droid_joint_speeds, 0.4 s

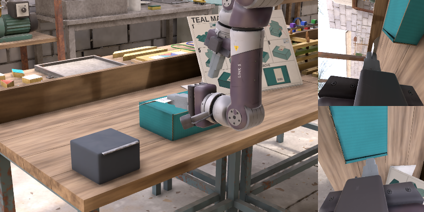R joints 15 46 34 68 12 16 -102, 560 -309 141, 28 -1 -96, 93 -24 28, 0. L joints -31 70 41 71 13 -88 -90, 539 -38 137, 95 -30 -8, -7 4 -100, 0. Torso joints 859. Base. Camera -23 954 493, 50 -81 -31, -85 -52 0

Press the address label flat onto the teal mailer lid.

[0.05, 0.21, -0.14, -0.24, 0.01, -0.02, 0.15, 1.00, -0.54, 0.29, -0.41, -0.47, 0.53, 0.57, -0.25, 1.00, 0.000, 0.000, 0.000, 0.000]
